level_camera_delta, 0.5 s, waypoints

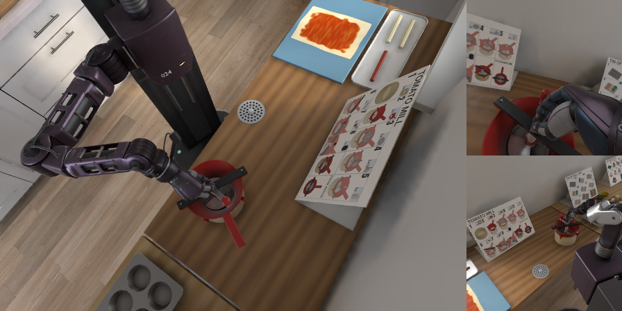R -174 702 207, 32 92 23, 60 -1 -80, 11, tips 14 26 105, 21 50 105, 5 50 105, -9 36 47, -18 35 43. Base. Camera 883, -13 92 38, 99 14 0

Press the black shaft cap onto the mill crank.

R500499500500500501489t501519493i498490496m499494497r500500500l500500500 B500500500
